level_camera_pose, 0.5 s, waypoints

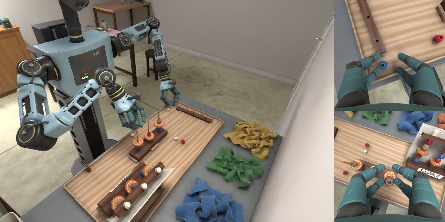R -101 532 576, 49 86 -15, -29 0 -96, 13, tips 19 -15 130, 19 14 130, -19 18 131, -19 -18 131. L 47 693 947, 28 86 -43, -83 0 -55, 33, tips 19 25 131, 19 -25 131, -19 -25 131, -19 25 131. Base. Camera 736, 2 63 78, 100 -2 0
R475633394549586485471500404013t500500500i500500500m500500500r500500500 L512673487528586457417500445033t500500500i500500500m500500500r500500500 B500500500

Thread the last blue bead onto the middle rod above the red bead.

R475635393549586485471500404013m500496499r500504499 L512673487528586457417500445032i500502500m500501500r500499499
